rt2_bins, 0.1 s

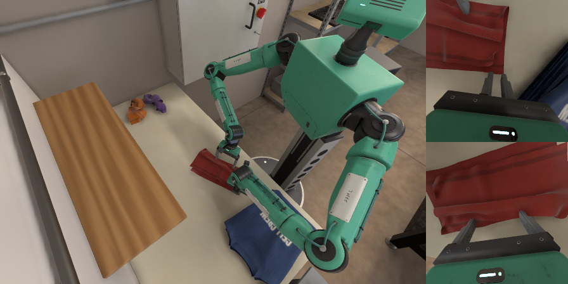R 413 -63 796, 21 17 -96, 62 -79 -1, 100. L 428 125 822, -8 -7 -99, -61 79 -1, 18. Base. Camera 726 430 1776, -24 -53 -81, -94 35 5

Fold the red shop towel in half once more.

0 128 128 129 127 128 128 30 132 118 130 126 132 128 195 128 128 128
